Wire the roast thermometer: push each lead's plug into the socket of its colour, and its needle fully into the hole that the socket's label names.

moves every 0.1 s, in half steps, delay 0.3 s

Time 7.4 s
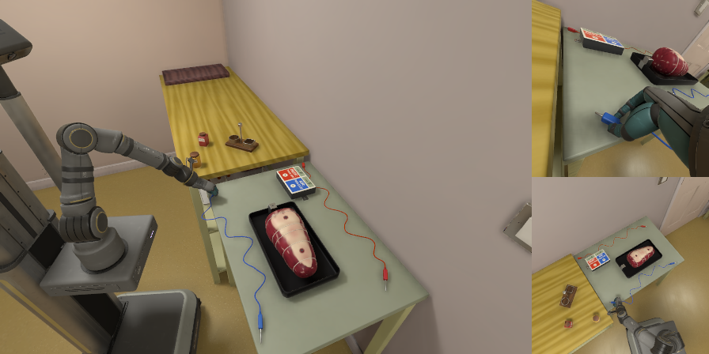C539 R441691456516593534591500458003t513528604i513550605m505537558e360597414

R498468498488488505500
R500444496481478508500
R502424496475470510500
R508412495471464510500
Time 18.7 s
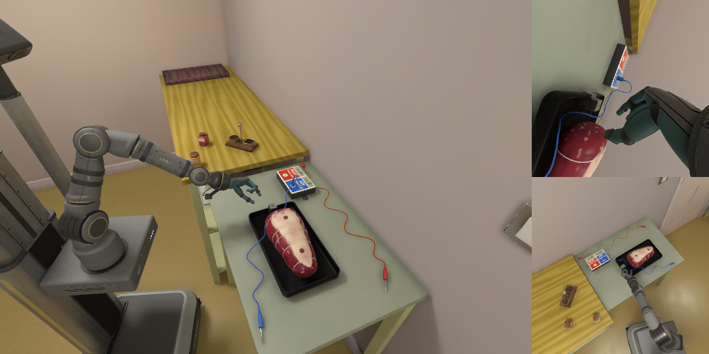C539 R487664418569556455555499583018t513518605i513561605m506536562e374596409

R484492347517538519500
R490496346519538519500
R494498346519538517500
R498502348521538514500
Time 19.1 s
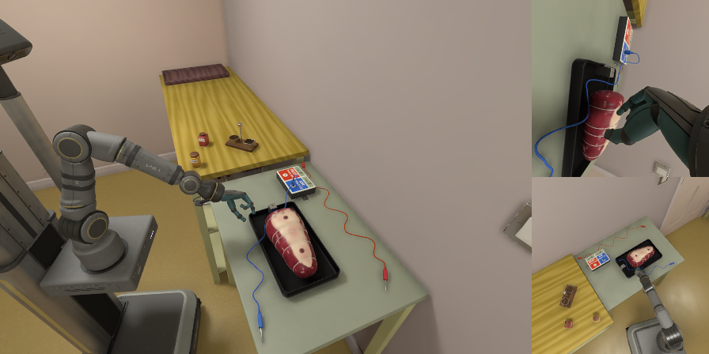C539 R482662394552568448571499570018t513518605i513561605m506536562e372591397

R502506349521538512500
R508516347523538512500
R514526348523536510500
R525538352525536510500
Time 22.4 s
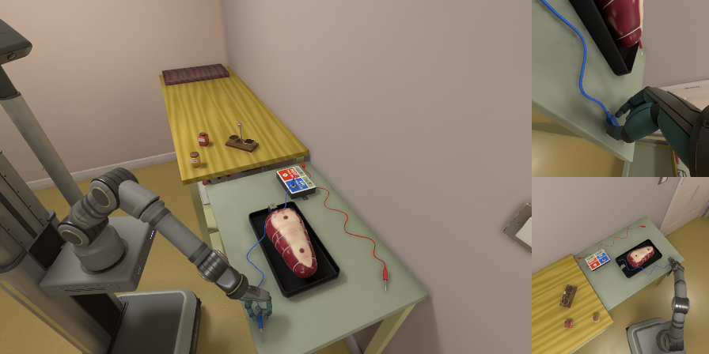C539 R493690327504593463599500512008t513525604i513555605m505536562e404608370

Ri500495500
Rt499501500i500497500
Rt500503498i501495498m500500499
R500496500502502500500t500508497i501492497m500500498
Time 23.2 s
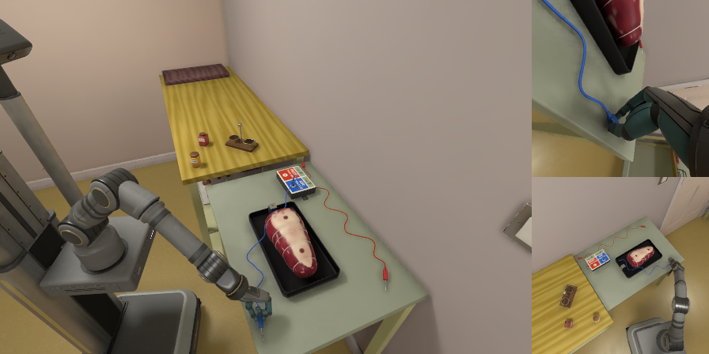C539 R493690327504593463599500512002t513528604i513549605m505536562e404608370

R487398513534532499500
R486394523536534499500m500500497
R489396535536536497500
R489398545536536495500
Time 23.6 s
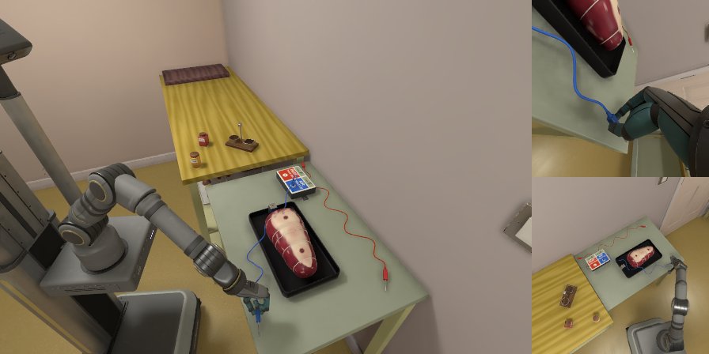C539 R491681327501596473600500501001t513529604i514549605m505536558e402606372

R490404555536536493500t502510497m500500498
R493410563536536493500
R494418573535536491500
R496426581535536489500m500501498
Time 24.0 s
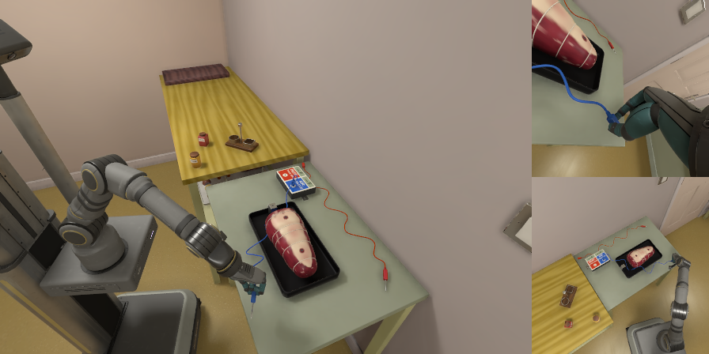C539 R490666332499600490599499484001t513529604i514549605m505536556e398601376

R499434586535536487500
R499442590535536485500
R501450594533536483500
R502456598533536481500
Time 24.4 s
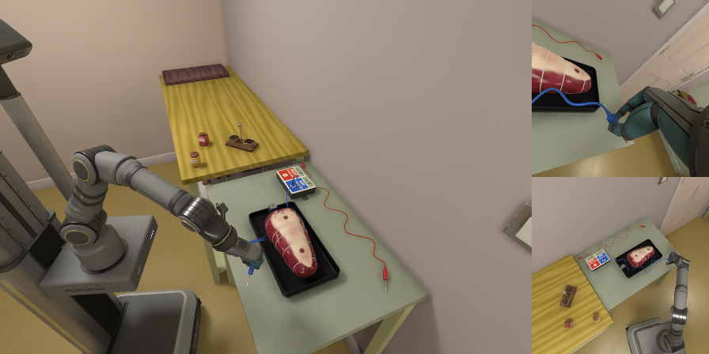C539 R489652345505599511593500463001t513529604i514549605m505537554e392597381

R504464604533536479500e452482530
R504470606531534480500
R506476608530534478500
R508482608528536476500
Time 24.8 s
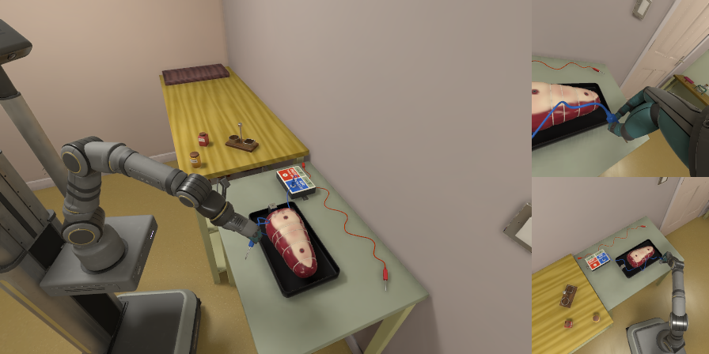C539 R489644361517595526584500445002t513529604i514549605m505538553e385593385

R510490610528536474500
R510498610526536474500
R513504611526536472500
R513510611524536470500
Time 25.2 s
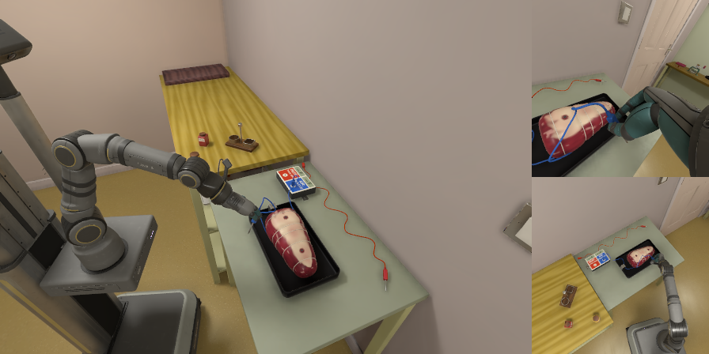C539 R491640376532588535574500432002t513529604i514549605m505538553e378591389

R515516613522536468500
R515522611519536466500
R518530609517536467500
R520540603517536465500
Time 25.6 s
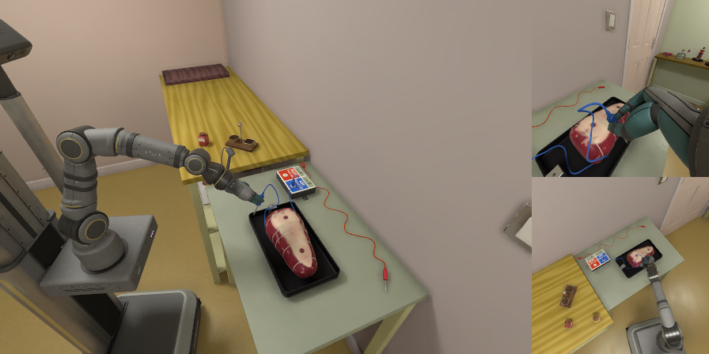C539 R493640395554575538557500418002t513529604i514549605m505538553e375592398

R521554597515536465500
R523566589513534465500
R524578572511534465500
R524582556510532467500
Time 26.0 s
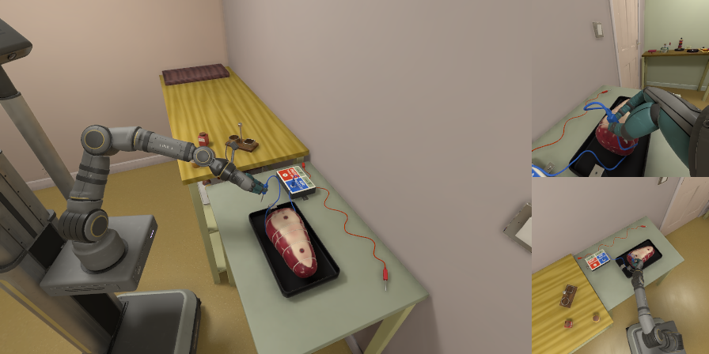C539 R497645412573561532540500408002t513529604i514549605m505538553e373603420

R521576538508526473500
R516562523506520479500
R511542509503512488500
hold
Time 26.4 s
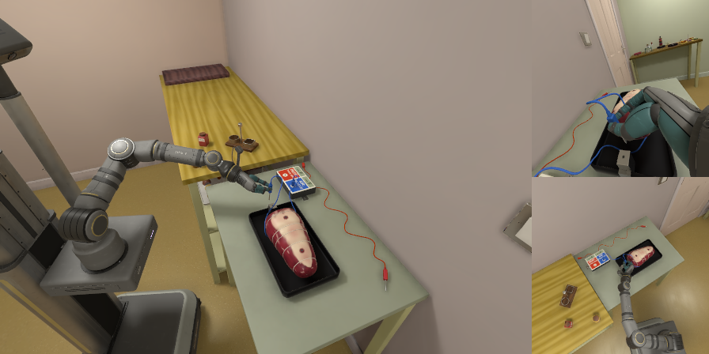C539 R501656423587544520523500403002t513529604i514549605m505538553e374627439

hold
hold
hold
hold
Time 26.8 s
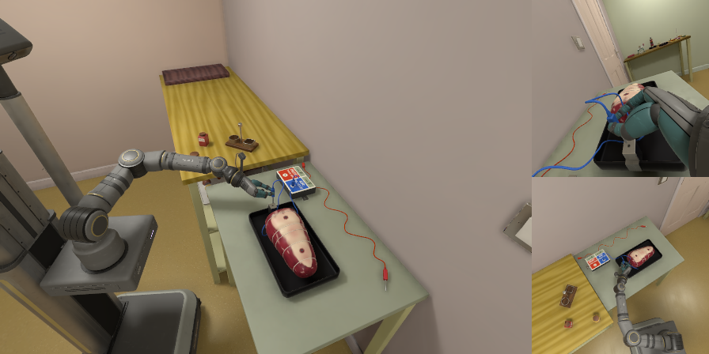C539 R503662425592537515516500401002t513529604i514549605m505538553e376641443

hold
R500498498
hold
hold
hold
R502498496
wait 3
R498504498502500498500
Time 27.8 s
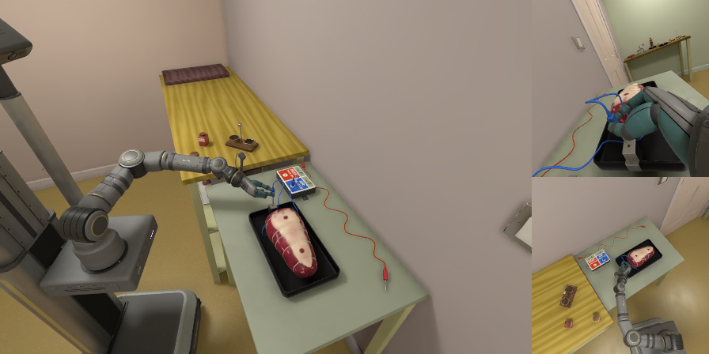C539 R503662425592538515516500401002t513529604i514549605m505538553e377641443

R498508496504500498500
R498510496
R498512496
R500512496
R500512498
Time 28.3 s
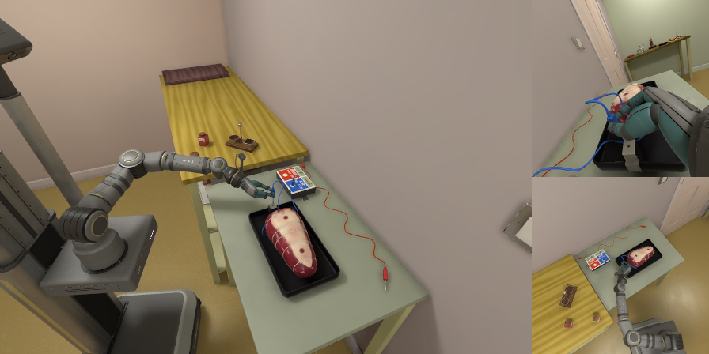C539 R503662425592537515516500401002t513529604i514549605m505538553e376641443

R500512498
R500512498
R500510498
hold
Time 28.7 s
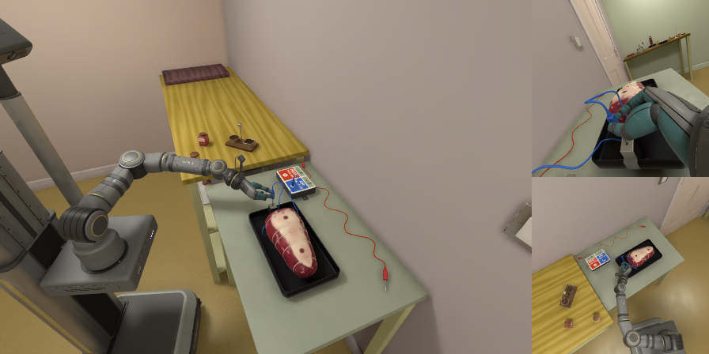C539 R502664425592536515516501401002t513529604i514549605m505538553e376642443

hold
hold
hold
R502504498t503516494i502485494
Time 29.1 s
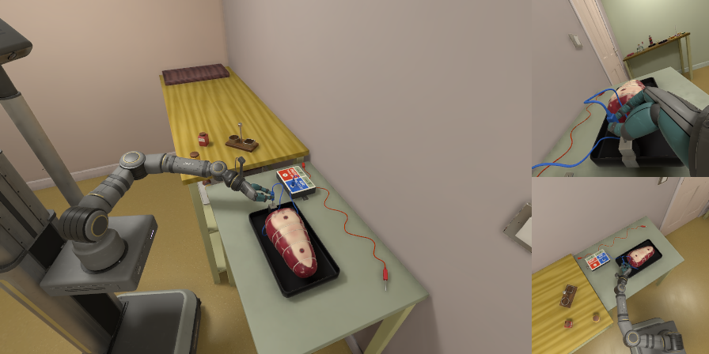C539 R502666425592536515516501401002t513529604i514549605m505538553e376643443

R502510498t503520492i503481492
R502518498
R502524498
R500528498i503481491
R500530498
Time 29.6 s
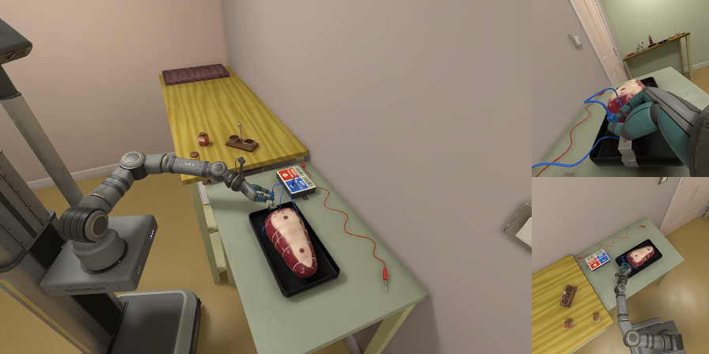C539 R502667424592536515516501401001t514530604i513549605m505538553e376644443

R502532498
R502530498
R502532500
R504532500
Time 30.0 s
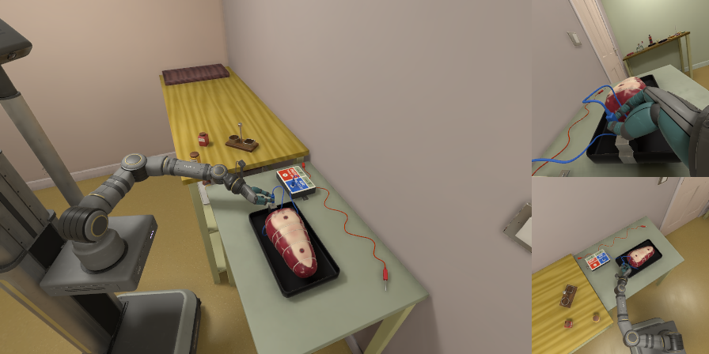C539 R502670424592536515516501401001t515530604i515549605m505538553e376646443

R504526500
R504522500
hold
hold
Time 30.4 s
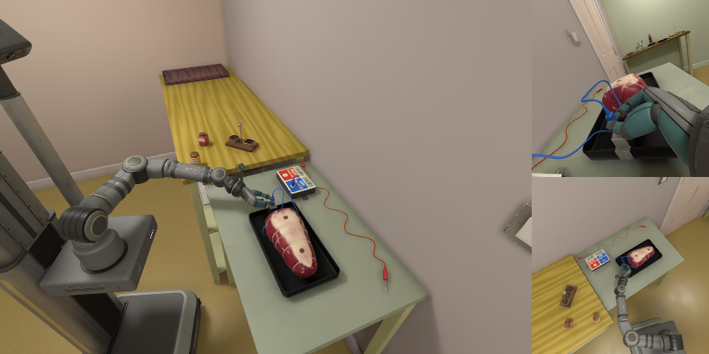C539 R502673424592536515516501401001t517530604i516548605m505538553e377649444

R504514500
hold
Rt497520492
hold
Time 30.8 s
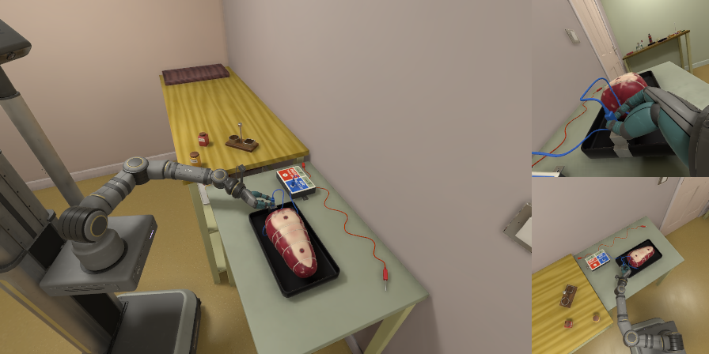C539 R502675424592536515516501401001t518530604i516548605m505538553e377650444

R504510500
R504504500
R504496498
R502492498
R502490498
hold
R502492498
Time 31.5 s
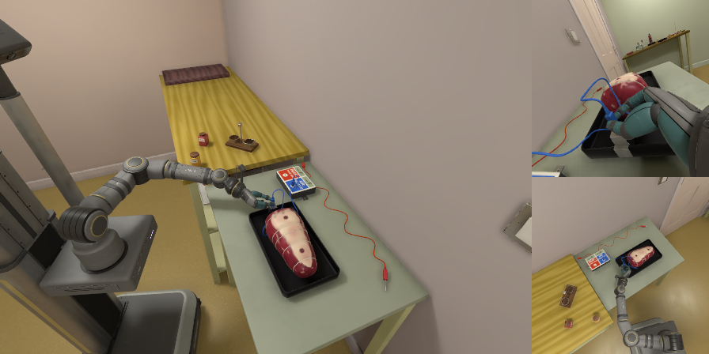C539 R502675424592536515516501401001t517530604i516549605m505538553e377650444

hold
hold
hold
R500500498t501515494i501485494
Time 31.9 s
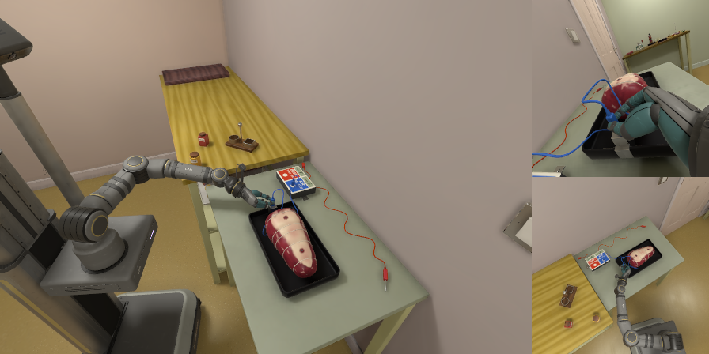C539 R502674425592537515516501401001t514530604i515549605m505538553e377648444

R498504498t500505498i500495498
R498506498t500499500i500501500
Rt500499500i501501500
Rt500498500i501501500
Rt500498500i501502500
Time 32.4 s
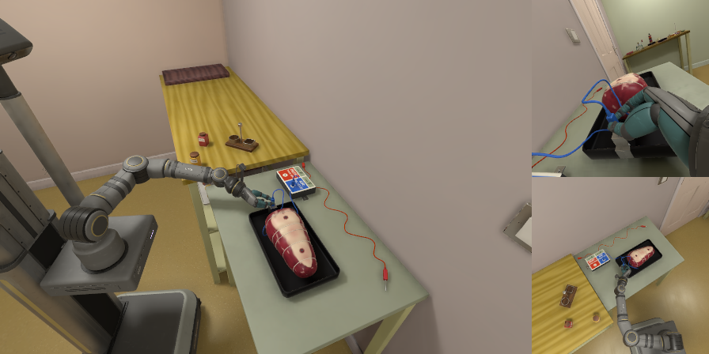C539 R502674425592536515516501401001t514529604i514549605m505537553e377648444

Rt499494500i500506500m500500501
Rt499494500i499506500m500499505
Ri498504500m500500505
R498498498t499497500i498503500m500500505
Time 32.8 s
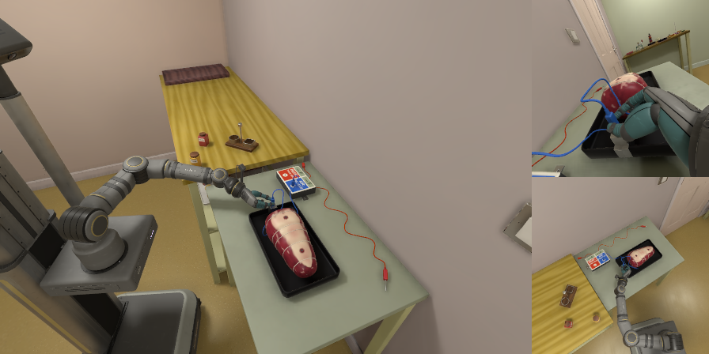C539 R502674424592536515516501401004t514527604i515551605m505537553e376649444

R488494497t499496500i498504500m500500505
R474488498i499504500m500500502
R454478502m500500502
R438466507m500500502
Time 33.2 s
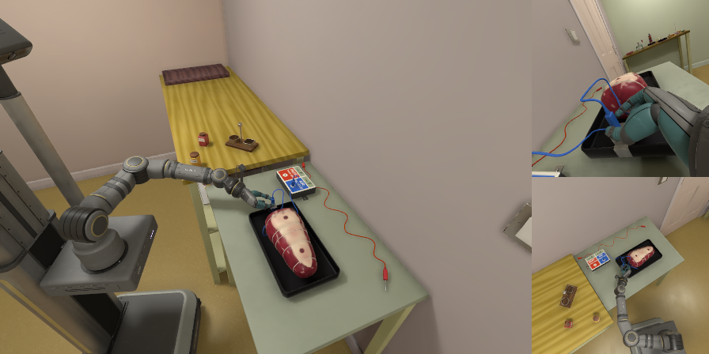C539 R502675424592536515516501401013t513521604i514557605m505537558e376649444

R435454517500496504500
R438446527499490508500
R449438536497482514500
R459436543495474518500
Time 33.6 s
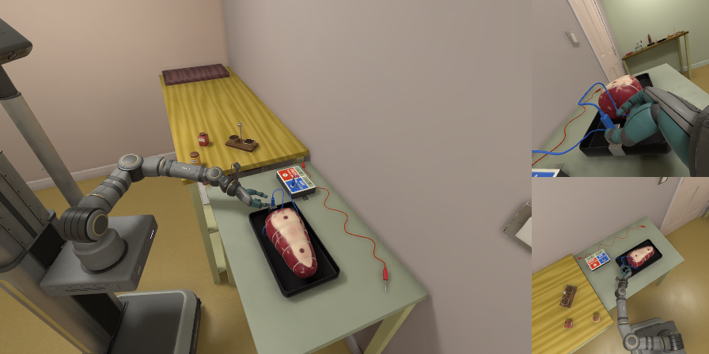C539 R498673425592536515516501401018t513518604i513561605m505537560e370647445

R468432549494470521500
R472434552492468521500
R476436550492468521500
R478440548492470521500
